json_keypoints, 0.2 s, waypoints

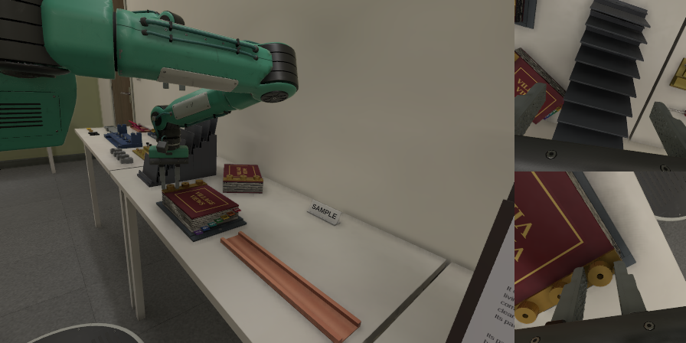R 395 -30 75, 0 0 -100, -88 47 0, 29. L 543 199 363, 0 0 -100, 0 100 0, 110. Base. Camera 7 -773 395, 69 66 -31, 70 -71 6
{"right": {"points": [394.6, -30.0, 194.7, 416.3, -41.1, 74.6, 372.8, -17.9, 74.7]}, "left": {"points": [543.5, 198.7, 483.1, 543.3, 263.7, 363.1, 543.3, 133.7, 363.1]}, "base": [0.0, 0.0, 0.000]}

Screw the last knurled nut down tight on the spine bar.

{"right": {"points": [394.9, -30.1, 194.0, 403.8, -34.5, 74.0, 385.9, -24.9, 74.0]}, "left": {"points": [543.7, 198.4, 483.1, 543.3, 263.5, 363.2, 543.3, 133.5, 363.1]}}
